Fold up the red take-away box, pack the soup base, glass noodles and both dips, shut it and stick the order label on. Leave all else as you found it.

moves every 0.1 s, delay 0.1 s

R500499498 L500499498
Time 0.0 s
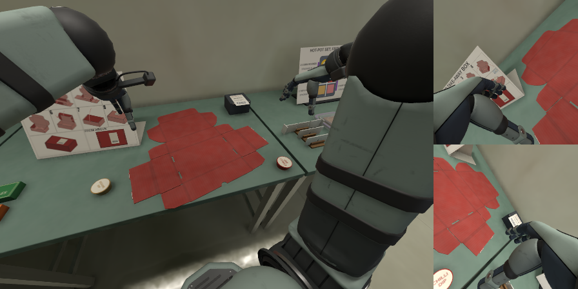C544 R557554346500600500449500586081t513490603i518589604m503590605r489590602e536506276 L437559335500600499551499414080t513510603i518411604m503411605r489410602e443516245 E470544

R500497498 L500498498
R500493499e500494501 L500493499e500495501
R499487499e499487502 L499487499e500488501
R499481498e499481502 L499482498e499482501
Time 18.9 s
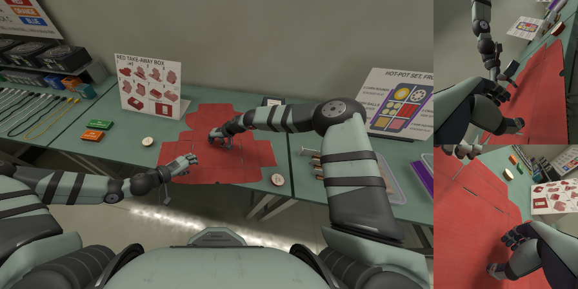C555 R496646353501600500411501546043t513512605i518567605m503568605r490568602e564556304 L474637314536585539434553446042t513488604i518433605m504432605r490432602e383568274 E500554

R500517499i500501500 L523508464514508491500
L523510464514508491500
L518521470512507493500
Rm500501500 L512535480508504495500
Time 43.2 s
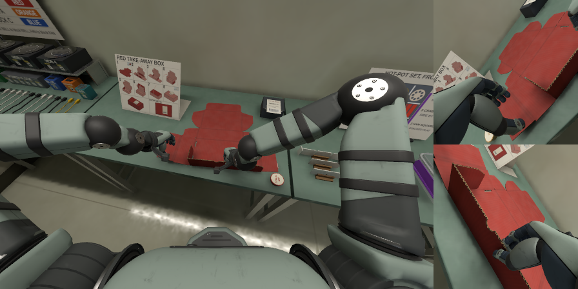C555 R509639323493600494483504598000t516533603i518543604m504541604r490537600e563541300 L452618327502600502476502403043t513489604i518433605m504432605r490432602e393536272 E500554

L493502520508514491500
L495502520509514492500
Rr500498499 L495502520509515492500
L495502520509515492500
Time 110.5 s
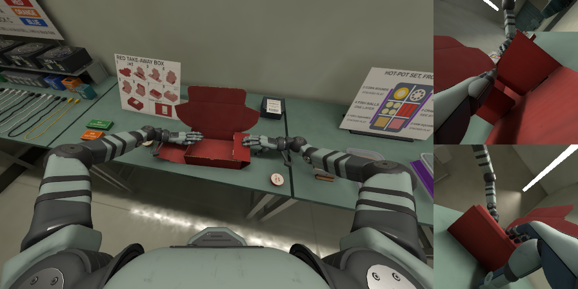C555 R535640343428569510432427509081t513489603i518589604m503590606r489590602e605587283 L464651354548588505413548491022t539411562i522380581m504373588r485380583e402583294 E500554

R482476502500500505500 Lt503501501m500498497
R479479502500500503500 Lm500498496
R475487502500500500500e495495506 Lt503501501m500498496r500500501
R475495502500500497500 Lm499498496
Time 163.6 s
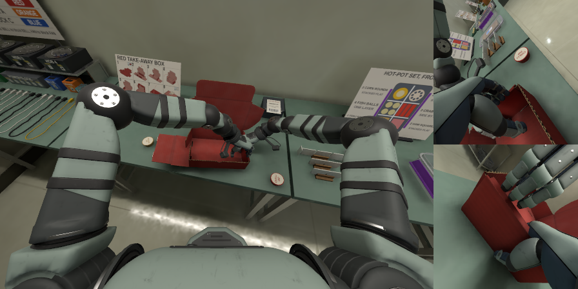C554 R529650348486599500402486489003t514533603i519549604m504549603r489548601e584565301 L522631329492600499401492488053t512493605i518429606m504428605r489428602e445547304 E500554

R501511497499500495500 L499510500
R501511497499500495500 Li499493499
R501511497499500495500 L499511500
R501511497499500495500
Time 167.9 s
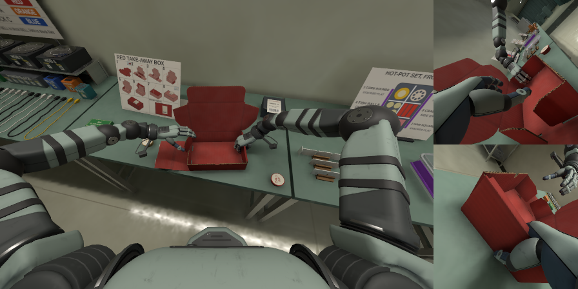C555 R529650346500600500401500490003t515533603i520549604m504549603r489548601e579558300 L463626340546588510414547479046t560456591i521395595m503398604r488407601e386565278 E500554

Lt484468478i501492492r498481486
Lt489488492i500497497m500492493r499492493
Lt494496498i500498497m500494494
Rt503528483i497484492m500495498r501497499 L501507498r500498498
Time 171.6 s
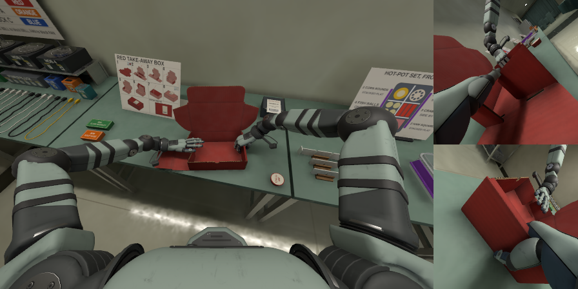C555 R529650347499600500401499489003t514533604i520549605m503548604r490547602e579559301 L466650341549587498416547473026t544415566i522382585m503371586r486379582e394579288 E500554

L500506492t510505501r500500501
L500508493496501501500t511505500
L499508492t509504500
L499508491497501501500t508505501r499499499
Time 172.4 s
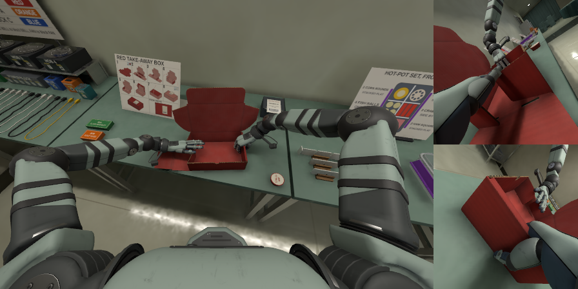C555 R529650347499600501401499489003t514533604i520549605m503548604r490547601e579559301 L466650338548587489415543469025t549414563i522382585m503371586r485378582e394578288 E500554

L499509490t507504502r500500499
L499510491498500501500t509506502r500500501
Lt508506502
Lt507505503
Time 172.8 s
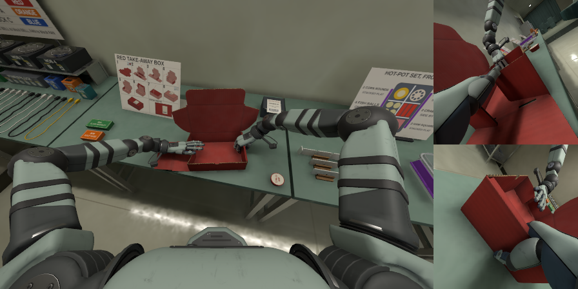C555 R529650347499600501401499488003t514533604i520548604m503548604r490547602e579559301 L467650336549586487415543468023t547413562i522382585m503371586r485377580e394578288 E500554

L498509494499501501500r500502502
Lt507505504r500503503
Lt505504504r500502502
Rm500494498r500495498 Lt506506504r500500499
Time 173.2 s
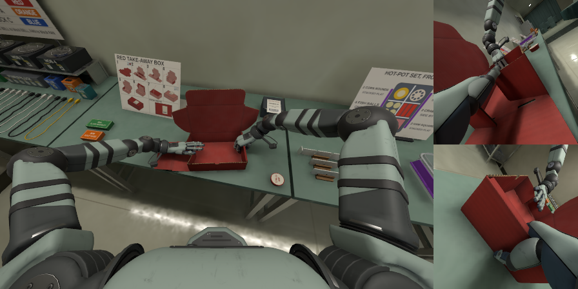C555 R529650347499600501401499488003t514533604i520548604m503548604r490547602e579559301 L466650336548586486415542468023t547413562i522382585m503371586r485379583e394578288 E500554

L499503495
L500489495r500499498e495495495
Re501507501 L508478492500502500500t511507504r500500501
L527476488500506498500t506503501r500499500
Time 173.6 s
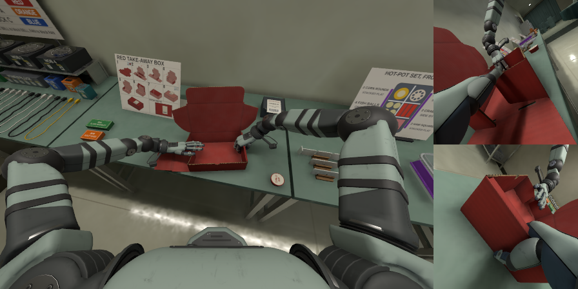C555 R529650346499600500401499488003t514533604i519548604m503548604r489547602e579559301 L467648334548587485415541468028t551417565i522382585m503371586r485379582e393577286 E500554

L543481483499510498500t498497498i500501500
L552485481498511497500t495495497i500498497
L554489482498510497500t494495497
L555494485498508498500t494497499
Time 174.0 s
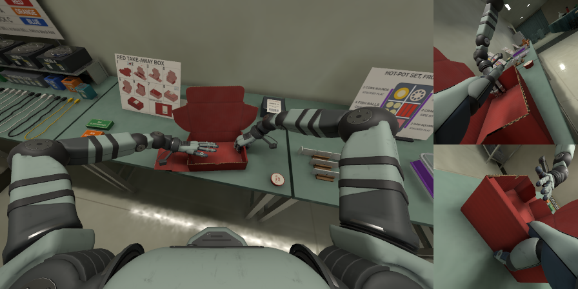C555 R529650347499600501401499488003t514533604i519548604m503548604r489547602e580559301 L484640327548584477413544478025t551415563i522383586m503371586r485378582e397573290 E500554

L556497490499506499500i501497496
L558501496t498499500
L557503501
L554505502500500501500e540511517
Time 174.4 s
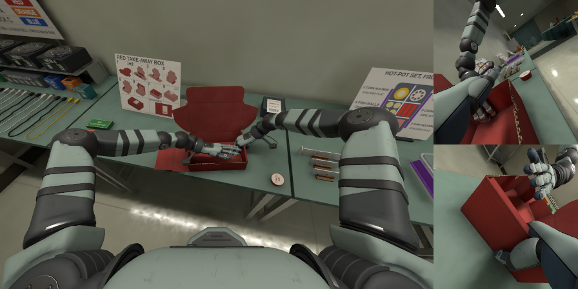C555 R529650347499600501401499488003t514533604i519548604m503548604r489547602e580559301 L505639324547584472412545484024t547413563i522382585m503371586r485378582e411575300 E500554

L549505502500500502500e538512513
L543506501500499502500
L533508501500499502500
L520512500500500502500
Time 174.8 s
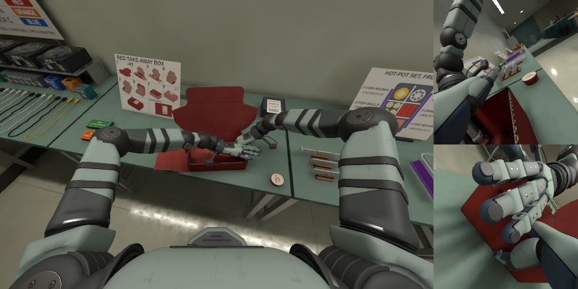C555 R528650346499600501401499488003t514533604i519548604m503548604r489547602e579559301 L526641324545585472411543484024t547413563i522382585m503371586r485378582e427579306 E500554

L509514501
L503515500
L500512499
L499507499
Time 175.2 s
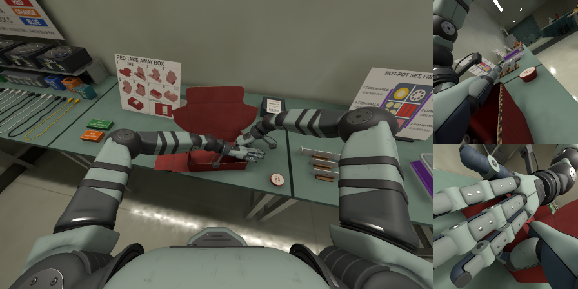C555 R529650346499600501401499488003t514533604i519548604m503548604r489547602e579559301 L532647325544585472410541484024t547413563i522382585m503371586r485378582e434583307 E500554

Lr500499499
hold
hold
Rt506533480i497480490m501496498 L499508499r500501501
Rt505526486i497484493m500498499r501496498 L499511499
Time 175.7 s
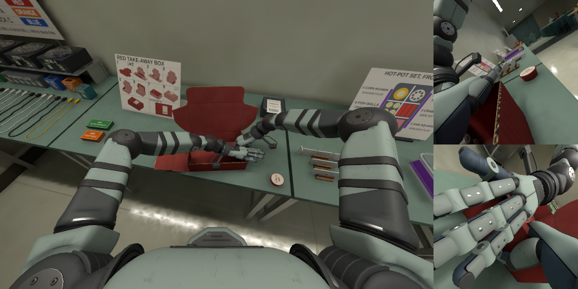C555 R529650347499600501401499488003t514533604i519548604m503548604r489547602e580559301 L532647325545586474411542484024t547413563i522382585m503371586r485377581e434583307 E500554

Rt504519491i498488495m500500501r501497499 L499513498
R502508498t503515494i500490497m500501501 L499515498r500500499
Rt504513495i501491497r500498499 L499515498
Rt502511497i500493498m500502501 Lr500501500
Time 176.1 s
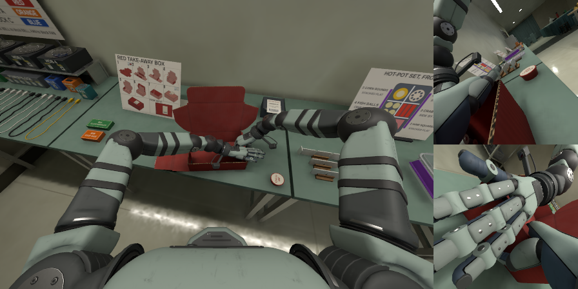C554 R529650347499600501401499488005t515532604i518548604m503549605r490547602e580560302 L532648326546586475411543485023t547413562i522382585m503371586r485378582e434584307 E500554

Rt502510497i500495498
Rt502509497i500496499m500503501r500499500 Li500501500r500501501
Rt502508497 Li500498497
Ri500496499 Li500497496
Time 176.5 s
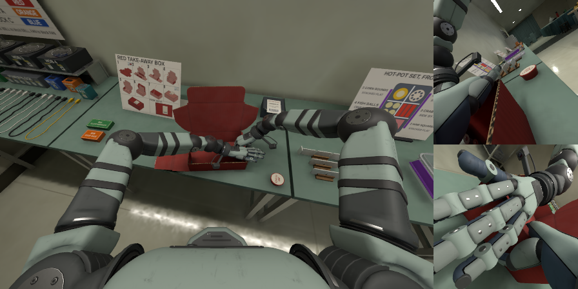C554 R529650347499600501401499489005t515531604i518548604m503550605r489548602e580560302 L532648326546586476411543485023t547413562i522383586m503371586r485379582e434584308 E500554

Rt502507498i500497499
hold
Rt501507498 Lr500500501
Ri500497500 Lt500501501
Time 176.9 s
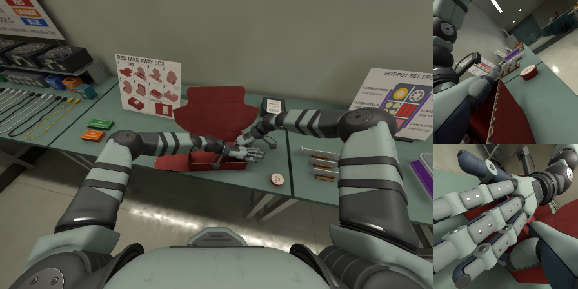C554 R529650347499600501401499489006t515531604i518548604m504550604r489548602e580560302 L532648326546586476411543485023t547413562i522382585m503371586r485379582e434584307 E500554

R503507498t502511496i499496499m500501500
R503506498t503523490i499489496m500497499r501497499 L499515497t500501501i500501500r500499499
R503504498t505534480i499482492m500493497r501495498 L499517497t500500501i500498497
Rt506536477i499479490m500490495r501494497 Lt499500500
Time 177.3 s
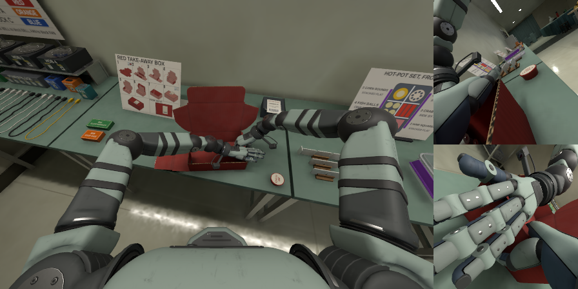C554 R529650347499600501401499489004t514532604i518549604m503549604r489548602e580560302 L532648326546586476411543485023t546413563i522383586m503371586r485379582e434584307 E500554

Ri499478489 Lt499500500r500499499
Ri501477489m501492496 Lt500500501
Ri500478489 Lt499500501
R502504498 Lr500499499
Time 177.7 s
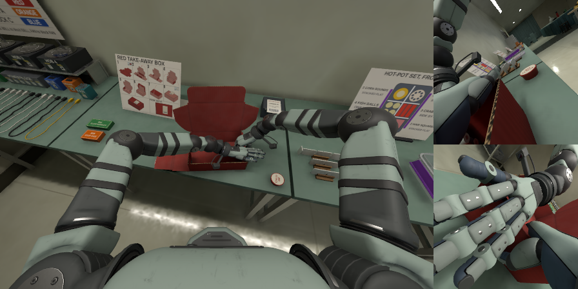C555 R529650347499600501401499488003t515533604i518549605m503549604r490547602e580560302 L532648326546586476411543486023t545412562i522382585m503371586r485378581e434584307 E500554

Lt501500500
Lr500499499
hold
Lr500501501
Lt499500501
Rt504528485i500483492m500494497r500496498 Lr500501500
R501501499t501510496i500494498m500498499r500499499 Lr500501500
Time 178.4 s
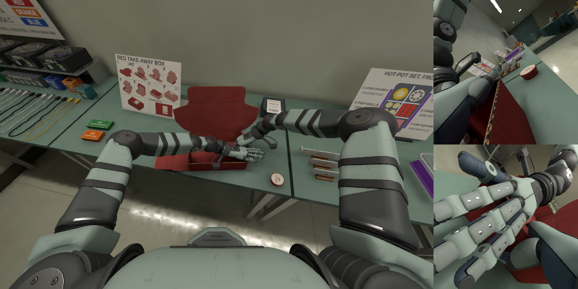C554 R529650347499600501401499488003t514533604i517548605m504549604r490548602e580560302 L532648326546586476411543486024t549413562i522382585m503371586r485377581e434584307 E500554

R501499500500500500500t501500500i501500500m500501500r500501500 L498515497t498500501r500502501
R500498501t501500500i502501500 L498507497r500501500
Rt501500500i501501500m500501500r500501500 L498498497t498500501i500501500r500499499
Rt500500499m500501500r500501500 L499489497i500498497
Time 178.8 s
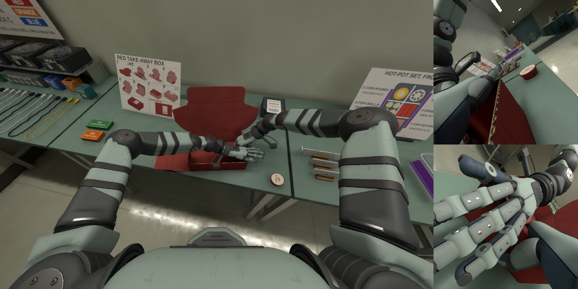C555 R529650346499600500401499488007t514531604i516551605m504550604r489549602e580559301 L531647325545586475410542485024t547413563i522382585m503371586r485379581e434583307 E500554

Rt500498499i501502500m500503500r500503500 L497482497r500498498
Rt500498499i500502500 L481479497498500498500r500501502
R500499498i500502500 L461482497500500497500t501500499r500501502
Rm500499500 L448486498502499498500e455490487
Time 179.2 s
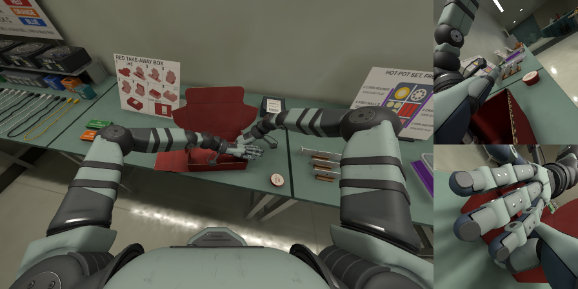C555 R528649346499600500401499488012t514529603i517553605m503553604r489552602e579558300 L526641324545585472411542483024t546413563i522382585m503371586r485378581e429579306 E500554

L446488499505498499500
Rt500498501r500501500 L446490499506497500500
Rt499497501i500499500m500500501 L447490500507497500500
Rm500501501r500501500 L448489502508497501500
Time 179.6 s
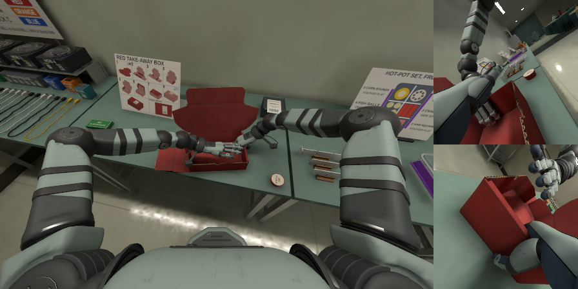C555 R529649346499600500401499488013t514527604i517554605m504552604r489552602e580558300 L504636324547586480412545483024t547413562i522382585m503371586r485378582e410573299 E500554

L448487505508496502500
Ri501500500 L450486509507496504500e469487473
L451485512507495505500e475489475
L452484514507495505500
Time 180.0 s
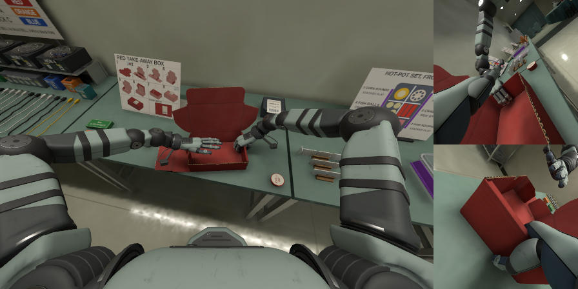C555 R529650346499600500401499488015t513526604i518553605m503553605r489553602e580559300 L483631328545589493412543483024t547413562i522382585m503371586r485378582e395567287 E500554

L452483515507495505500
L453482515506495505500
L456484514506495505500i500501500
L472490508504497504500i501498497
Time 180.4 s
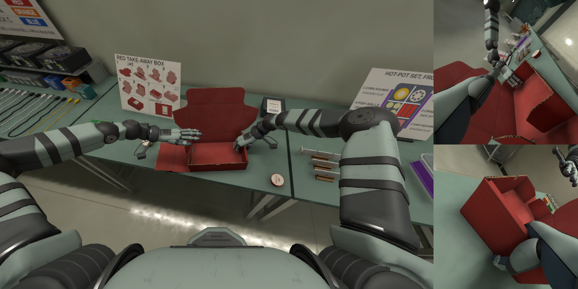C555 R529650346499600500401499488015t513526604i518553605m503553605r489553602e580559300 L462624335539592505410539480024t547413562i522382585m503371586r485378582e386562276 E500554

hold
hold
L502500500
hold
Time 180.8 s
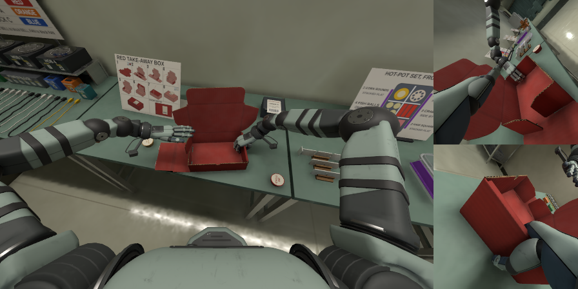C555 R529650346499600500401499488015t513526604i518553605m503553605r489553602e580559300 L457623337537593508410538480024t547413562i522382585m503371586r485378582e384560273 E500554

hold
Lt502501501i500499498
Lt515516510i498505505m500506505r500502502
Lt517540525i497516513m500515512r502509509
Lt500563537i496523516m500528517r503519515
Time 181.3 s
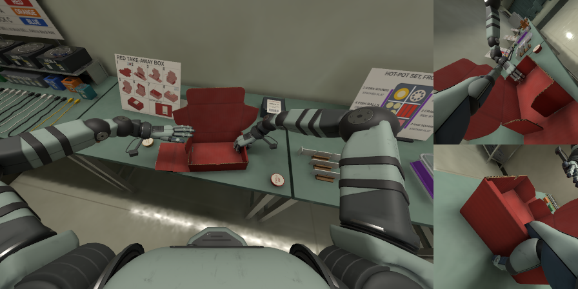C555 R529650346499600500401499488015t513526604i518553605m503553605r489553602e580559300 L457623337537593508410538480025t552416565i522384587m503372587r485379582e384560273 E500554

Lt464576533i497521513m500529514r504525516
Lt451561519m500521508r502517510
Lt464535504m500513502r501513506
Lt484518497
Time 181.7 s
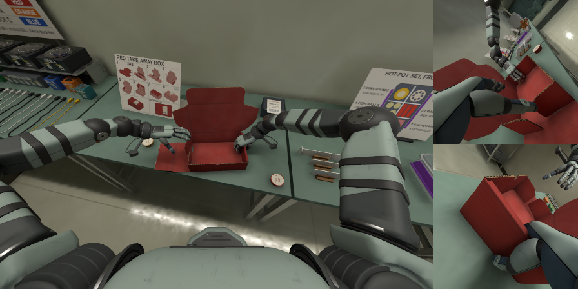C555 R529650346499600500401499488015t513526604i518553605m503553605r489553602e580559300 L457623337537593508410538480074t533493606i518409603m503404605r489403600e384560273 E500554

Lt492508498m500503500
hold
hold
Rt500498500i500502500m500502500r500502500 Lt498499500i500504501m500501500r500502500
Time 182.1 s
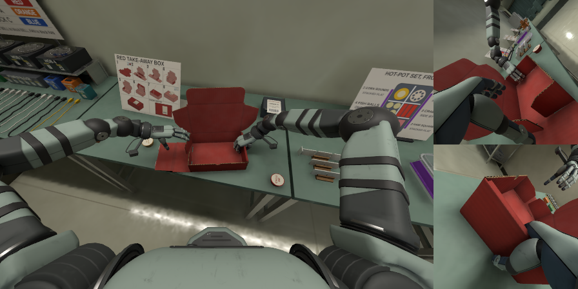C555 R529650346499600500401499488015t513526604i518553605m503553605r489553602e580559300 L457623337537593508410538480080t514511603i518411604m503410605r489409602e384560273 E500554

Rt500495500i500505500m500506500r500506500 Lt499496501i500509501m500505500r500505500
Rt500492500i500508500m500509500r500509500 Lt499492501i500512501m500508500r500508500
Rt500490500i500510500m500510500r500510500 Lt500490501i500512501m500510500r500510500
Rt500489500i500511500m500511500r500511500 Lt500490500i500511500m500511500r500510500
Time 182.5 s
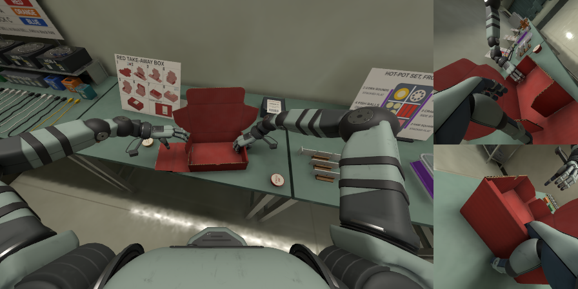C555 R529650346499600500401499488027t513520604i518559605m503560605r489560602e580559300 L457623337537593508410538480074t512506604i518421605m503417605r489416603e384560273 E500554

Rt500488500i500511500m500511500r500511500 Lt500493500i500511500m500511500r500511500
Rt500488500i500511500m500511500r500511500 Lt500496499i500511500m500511500r500511500
Rt500489500i500511500m500511500r500510500 Lt500496499i500511500m500511500r500511500
Rm500507500 Lt500493500i500511500m500511500r500511500
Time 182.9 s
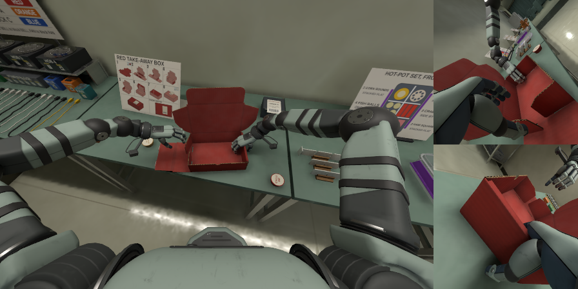C555 R529650346499600500401499488055t513506604i518573605m503573605r489574602e580559300 L457623337537593508410538480051t512496605i518435605m503430605r489430603e384560273 E500554

Rt500496500 Lt500490500i500511500m500511500r500511500
Lt500490500i500505500m500511500r500511499
Lt500490500i500504500m500505500r500506499
Lt500490500m500505500r500505500
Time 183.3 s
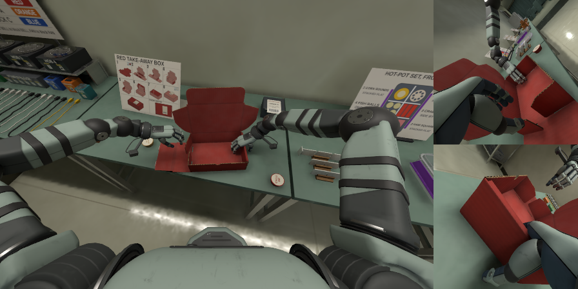C555 R529650346499600500401499488066t513500604i518579605m503578605r489578602e580559300 L457623337537593508410538480028t512486605i518446605m503444605r489444602e384560273 E500554

Lt500489500r500503500
Lt501492498i500505499m500504499
Lt500499500i500501500m500501500
Lt500498500i500499500
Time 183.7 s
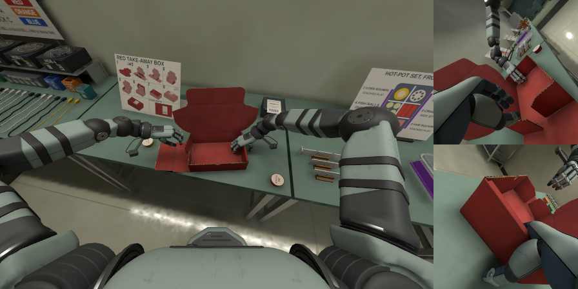C555 R529650346499600500401499488066t513500604i518579605m503578605r489579602e580559300 L457623337537593508410538480013t513475604i518450605m503448605r489447602e384560273 E500554

R500492499 Lt501491498i500503499m500502499
R500482499 Lt500498500i500499500m500499500
R501472498500501504500 Lm500499500
R502465497500503508500 Lm500499501
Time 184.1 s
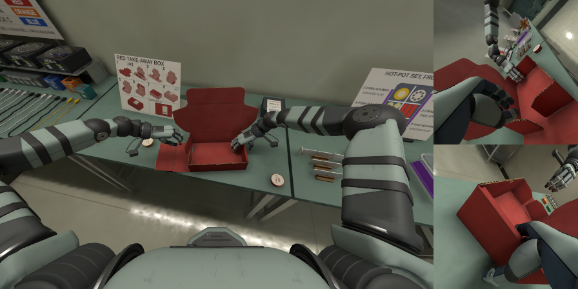C555 R529645346499600500401499488066t513500604i518579605m503578605r489579602e580557299 L457623337537593508410538480009t513471604i518450605m503448605r489447602e384560273 E500554

R503459497499505511500
R501456496498506511500e524493483
R492465490498508504500
R482477485499511494500
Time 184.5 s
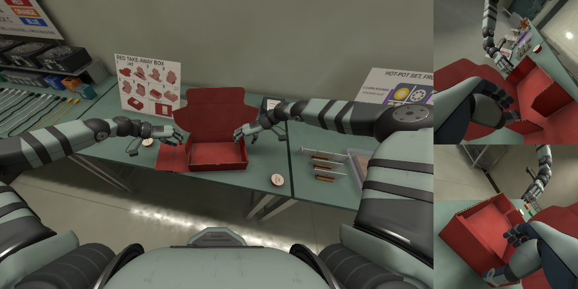C555 R528628345485599500401485496066t513500604i518579605m503578605r489579602e589551293 L457622337537593508409537480013t513473604i518448605m503448606r489447602e384560273 E500554

R476487482499512488500
R474493481498511485500 L498500500
R474504482498510485500 L492505510501502499500
R475515484499509486500 L484512523501503498500
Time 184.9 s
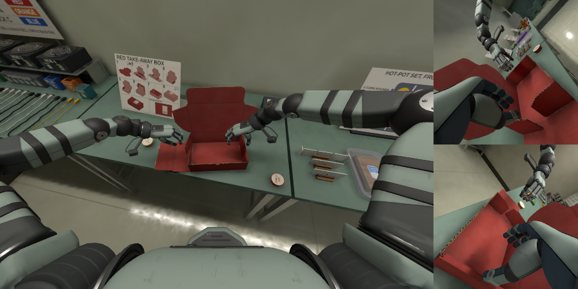C555 R519623338502600499401503513066t513500604i518579605m503578605r489579602e586541291 L457622337537593508410538480013t513473604i518448605m503448606r489447602e384560274 E500554

R480531489500506491500 L482521529500503498500
R485544495500503496500 L486527526500503498500
R491547498 L497533515
R495540498 L508537504501501500500
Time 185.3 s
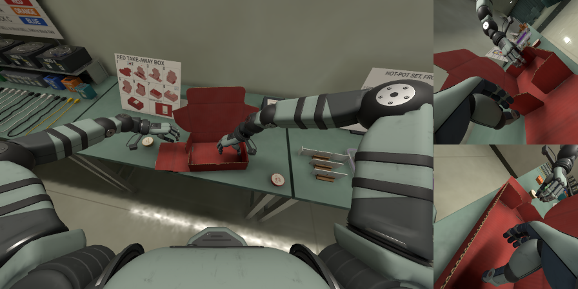C555 R512638334514599497403514521066t513500604i518579605m503578605r489579602e575542296 L451632348540591507410541485013t513473604i518448605m503448606r489447602e390565281 E500554

R498531498e495524511 L509526497
R500524498e497520508 L505510497
R501514498e498513505 L502500498
R503510498e498508503
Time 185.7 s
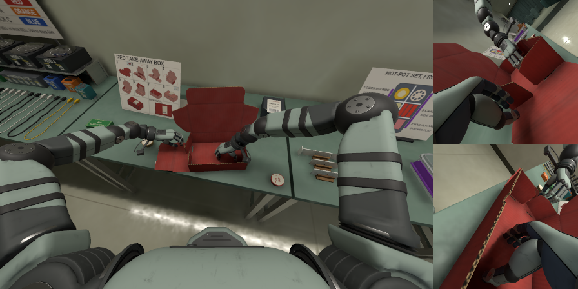C555 R510649334512599497403513520064t513500604i518578605m504576605r489579602e572551301 L453641348540591507410541485013t513473604i518448605m503448606r489447602e392571285 E500554

Rm500503500
hold
Rm500505501
Ri499503500
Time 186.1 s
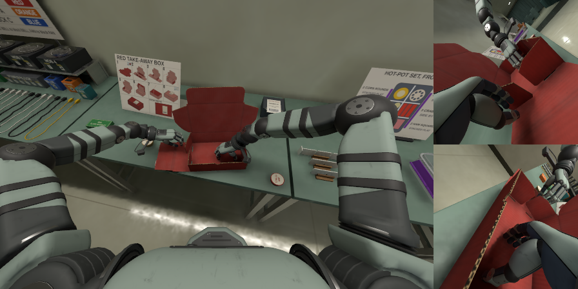C555 R509649335510599498403510520064t513500604i518577605m504576605r489579602e573552302 L453641349540591507410541485013t513473604i518448605m503448606r489447602e392571286 E500554

R504509498499500496500m500505501 L499499500
Rm500506501 L499499501
L499500501
R503510498m500506501
Ri499503500
Rm500507501
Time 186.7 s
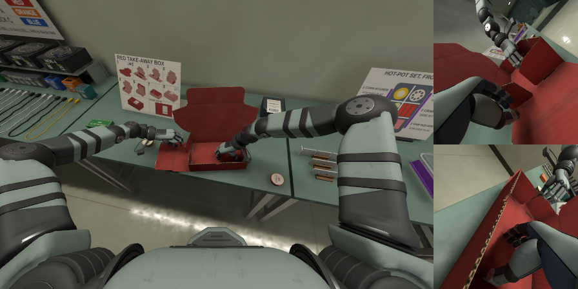C555 R509649335511599498403511520065t513500604i518577605m504577605r489579602e573552302 L452641349540591507410541485013t513473604i518448605m503448606r489447602e392571287 E500554

Ri498504500 L505500498500499500500
Rm499508501 L517499494500495500500
Ri498504500 L527499490500490500500
L531499491500486499500e494502494
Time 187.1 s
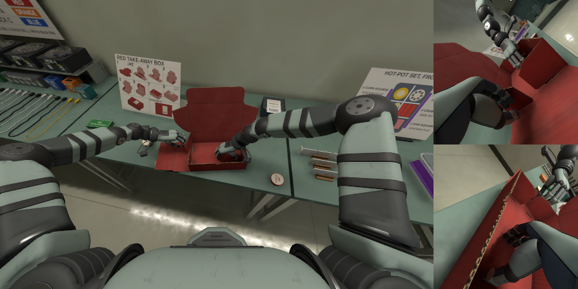C555 R509649335510599498403511520065t513500604i518578605m503577605r489579602e573552302 L457641348540591509411541481013t513473604i518448605m503448606r489447602e392571286 E500554

Ri498504500m500508501 L530499494500484499500e495505495
Rm500509501 L527500499500482499500
Ri499505500 L524500502500482499500
L521501504501482498500
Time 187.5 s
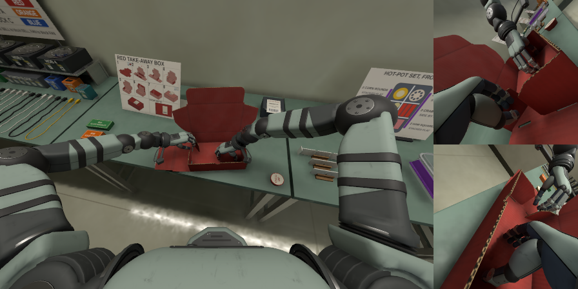C554 R510649335510599498403510520065t513500604i518578606m503578605r489579602e573552302 L469641346537591518418541460013t513473604i518448605m503448605r489447602e390572284 E500554

Ri499505499 L519501507502483497500
L517501509502483496500
Ri499505498m501509500 L514501509503483497500
L513501509503483497500
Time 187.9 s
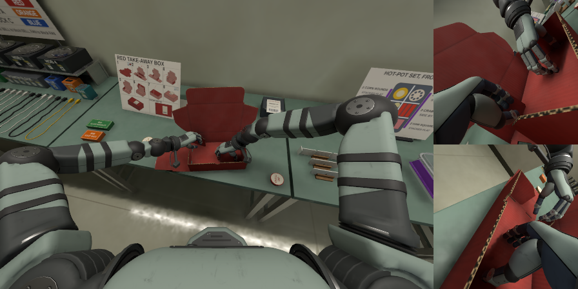C554 R509649335510599499403510520065t513500604i518578606m503578605r489579602e573552302 L477641349535589530433546442013t513473604i518448605m503448605r489448602e392575287 E500554

Ri498505498 L511502510503485497500r500499501
L508502510502488498500
Rm500510501 L505501509501492499500r500498501
hold
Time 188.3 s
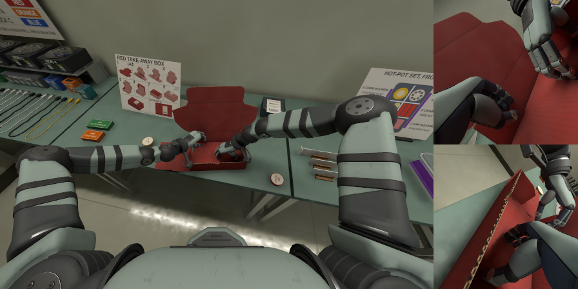C555 R509649335511599499403511521067t513500604i516582604m504578604r489579602e572552302 L481641353531587539447550432013t513474604i518448605m503448605r490450602e396578290 E500554

Ri501500500 L501501503500499500500r500495501
Ri501497501 Lr500494501
Ri501496501
Ri501496501 Lr499493501
Ri501496501
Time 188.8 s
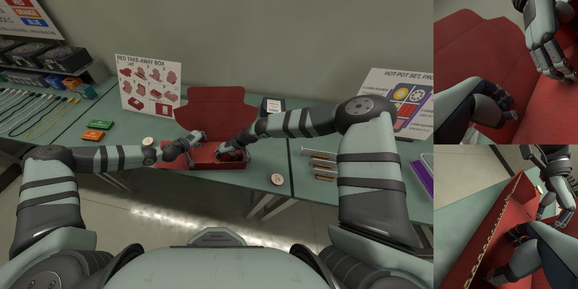C555 R510649336511599499403511521068t513500604i517582605m503578605r489579602e573552302 L481642354530586540449550430013t513474604i518448605m503448605r490450601e397579291 E500554

Ri501495501m500510502 Lr499493502
L500500502r499492502
Ri501494501
Rm500511501
Lr499492502
R503511496 L500500504
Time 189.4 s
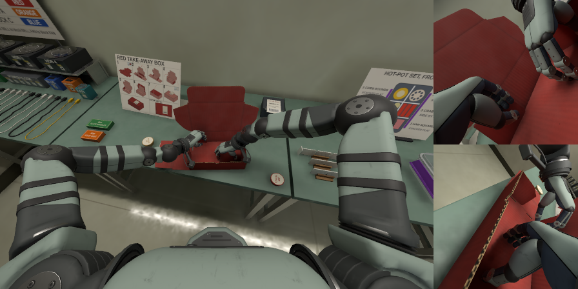C555 R509649336511599499403510521066t513500604i518578605m503578605r489579602e573552302 L481642354530587540449550430013t513474604i518448605m503448605r490448602e397579291 E500554

R503512496 L500499506
hold
hold
hold
